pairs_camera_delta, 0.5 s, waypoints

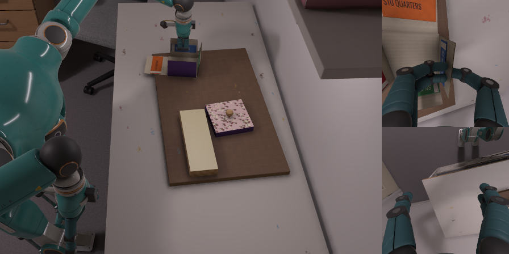R -235 207 931, -4 66 75, 10 -74 66, 126, tips 0 -75 146, 12 74 147, -12 74 147. L -26 -316 1656, 0 45 89, 5 -89 45, 0, tips 0 13 129, 12 -4 128, -12 -4 127. Base. Camera 1106, 4 -66 -75

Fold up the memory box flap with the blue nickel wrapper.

R: position x=+1 y=+0 z=+0 | L: position x=-2 y=+36 z=-8 rotation rx=+15.6 ry=-0.1 rz=+0.0 thumb thumb_x=+0 thumb_y=-6 thumb_z=-3 index index_x=+0 index_y=+2 index_z=-1 middle middle_x=+0 middle_y=+3 middle_z=-1 | base forward=+0 left=+0 turn_left=+0.0
